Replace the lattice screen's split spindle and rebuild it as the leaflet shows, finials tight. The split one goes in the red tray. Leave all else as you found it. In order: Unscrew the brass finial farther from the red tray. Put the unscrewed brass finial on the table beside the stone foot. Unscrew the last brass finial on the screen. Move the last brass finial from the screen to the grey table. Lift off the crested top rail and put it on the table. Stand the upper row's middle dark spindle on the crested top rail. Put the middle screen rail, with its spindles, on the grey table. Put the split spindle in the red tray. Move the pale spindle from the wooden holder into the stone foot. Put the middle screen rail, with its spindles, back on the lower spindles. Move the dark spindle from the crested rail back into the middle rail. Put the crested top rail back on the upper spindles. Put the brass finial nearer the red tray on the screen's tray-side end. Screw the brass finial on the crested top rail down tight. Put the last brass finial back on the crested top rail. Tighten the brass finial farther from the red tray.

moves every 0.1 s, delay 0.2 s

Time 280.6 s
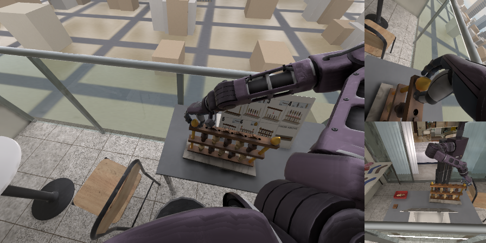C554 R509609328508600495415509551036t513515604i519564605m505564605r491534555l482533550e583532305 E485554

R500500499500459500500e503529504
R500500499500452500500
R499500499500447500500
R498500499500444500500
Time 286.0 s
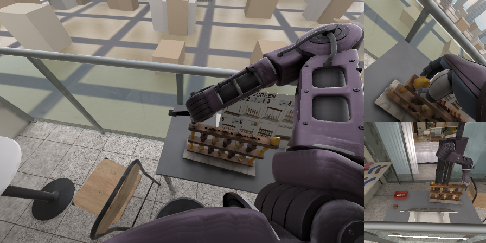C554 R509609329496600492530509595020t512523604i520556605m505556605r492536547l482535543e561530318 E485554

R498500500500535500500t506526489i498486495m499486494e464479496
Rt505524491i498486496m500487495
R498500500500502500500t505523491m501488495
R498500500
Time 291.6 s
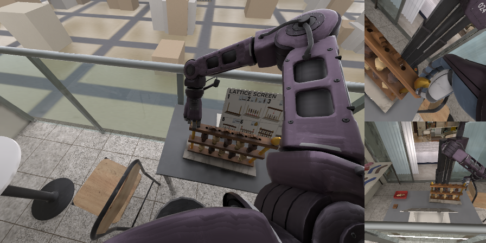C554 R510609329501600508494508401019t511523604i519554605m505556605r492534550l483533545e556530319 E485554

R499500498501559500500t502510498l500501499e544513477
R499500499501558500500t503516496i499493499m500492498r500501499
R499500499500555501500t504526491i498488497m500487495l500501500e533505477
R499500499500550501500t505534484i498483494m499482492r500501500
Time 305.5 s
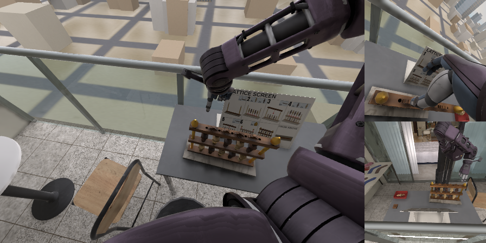C554 R524585333495600493557508582060t512503604i520576605m505576605r492534555l482533550e568503301 E485554

done
